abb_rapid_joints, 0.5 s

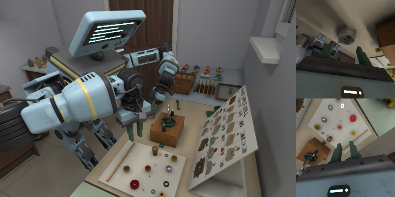R joints 142 52 -96 110 107 -96 88, 466 -252 182, 0 0 -100, -50 -87 0, 25. L joints 132 41 -109 118 122 -69 102, 363 112 58, -38 -27 -88, 58 -81 0, 70. Torso joints 371. Base. Camera 704 -645 577, -37 80 -48, 91 41 -3
T_ROB_R: MoveAbsJ [142.3,52.1,-96.0,110.2,107.1,-96.4,88.1], vmax, fine, tool0;
T_ROB_R: g_MoveTo 24.9;
T_ROB_L: MoveAbsJ [132.4,41.1,-108.8,117.8,122.2,-68.6,101.7], vmax, fine, tool0;
T_ROB_L: g_MoveTo 70.0;
Set_torso [371.2];
Set_base [0.0,0.0,0.0];

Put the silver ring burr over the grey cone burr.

T_ROB_L: MoveAbsJ [129.4,40.7,-110.2,117.6,119.0,-66.6,100.7], vmax, fine, tool0;
